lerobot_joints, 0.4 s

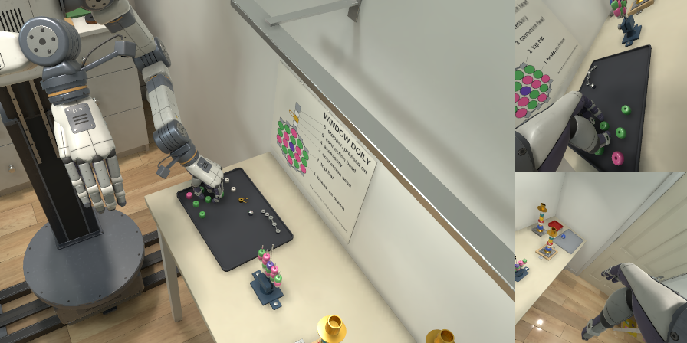R joints 102 2 -81 73 -116 90 -111, 618 91 494, 0 0 -100, 100 0 0, 96, tips 15 -12 123, 21 106 124, 4 106 125, -13 107 122, -28 104 102. L joints -20 25 -4 111 -11 -69 65, 380 370 22, 0 0 -100, -70 -72 0, 13, tips 15 -27 124, 15 -66 125, 6 -44 74, -10 -40 66, -21 -39 59. Torso joints 846. Camera 1181 33 1095, -57 35 -74, 47 88 6
{"right_j1.pos": 101.8, "right_j2.pos": 2.0, "right_j3.pos": -81.2, "right_j4.pos": 72.9, "right_j5.pos": -116.3, "right_j6.pos": 89.6, "right_j7.pos": -110.9, "right_grip.pos": 100, "right_thumb_x.pos": 14.9, "right_thumb_y.pos": -12.0, "right_thumb_z.pos": 123.1, "right_index_x.pos": 21.1, "right_index_y.pos": 105.6, "right_index_z.pos": 124.2, "right_middle_x.pos": 3.9, "right_middle_y.pos": 106.3, "right_middle_z.pos": 125.3, "right_ring_x.pos": -12.6, "right_ring_y.pos": 106.7, "right_ring_z.pos": 121.6, "right_little_x.pos": -28.1, "right_little_y.pos": 104.3, "right_little_z.pos": 102.2, "left_j1.pos": -19.9, "left_j2.pos": 25.0, "left_j3.pos": -4.5, "left_j4.pos": 110.7, "left_j5.pos": -11.4, "left_j6.pos": -69.4, "left_j7.pos": 65.1, "left_grip.pos": 13, "left_thumb_x.pos": 15.0, "left_thumb_y.pos": -27.3, "left_thumb_z.pos": 124.0, "left_index_x.pos": 14.9, "left_index_y.pos": -66.3, "left_index_z.pos": 125.4, "left_middle_x.pos": 6.4, "left_middle_y.pos": -43.8, "left_middle_z.pos": 73.8, "left_ring_x.pos": -9.7, "left_ring_y.pos": -40.3, "left_ring_z.pos": 66.1, "left_little_x.pos": -21.4, "left_little_y.pos": -38.7, "left_little_z.pos": 59.3, "t1.pos": 846.2}

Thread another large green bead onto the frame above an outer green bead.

{"right_j1.pos": 101.8, "right_j2.pos": 2.0, "right_j3.pos": -81.2, "right_j4.pos": 72.9, "right_j5.pos": -116.3, "right_j6.pos": 89.6, "right_j7.pos": -110.9, "right_grip.pos": 100, "right_thumb_x.pos": 14.9, "right_thumb_y.pos": -12.0, "right_thumb_z.pos": 123.1, "right_index_x.pos": 21.1, "right_index_y.pos": 105.6, "right_index_z.pos": 124.3, "right_middle_x.pos": 3.9, "right_middle_y.pos": 106.3, "right_middle_z.pos": 125.3, "right_ring_x.pos": -12.6, "right_ring_y.pos": 106.7, "right_ring_z.pos": 121.6, "right_little_x.pos": -28.1, "right_little_y.pos": 104.3, "right_little_z.pos": 102.2, "left_j1.pos": -19.8, "left_j2.pos": 25.5, "left_j3.pos": -4.9, "left_j4.pos": 110.5, "left_j5.pos": -11.4, "left_j6.pos": -69.3, "left_j7.pos": 65.8, "left_grip.pos": 7, "left_thumb_x.pos": 15.0, "left_thumb_y.pos": -31.3, "left_thumb_z.pos": 124.0, "left_index_x.pos": 14.9, "left_index_y.pos": -61.3, "left_index_z.pos": 125.4, "left_middle_x.pos": 6.3, "left_middle_y.pos": -43.9, "left_middle_z.pos": 74.1, "left_ring_x.pos": -9.8, "left_ring_y.pos": -40.4, "left_ring_z.pos": 65.6, "left_little_x.pos": -20.7, "left_little_y.pos": -38.6, "left_little_z.pos": 59.4, "t1.pos": 846.0}
